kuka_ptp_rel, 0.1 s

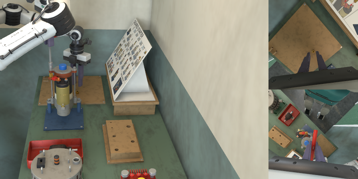R joints 117 10 -86 84 -63 97 -113, 405 23 349, 0 8 -100, -18 98 8, 14. L joints 90 19 -106 59 -82 77 69, 588 153 62, 0 0 -100, 50 -87 0, 26. Torso joints 359. Base. Camera -68 -1226 846, 52 71 -47, 82 -56 7

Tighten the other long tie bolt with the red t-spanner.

R: GRIP(0.4)
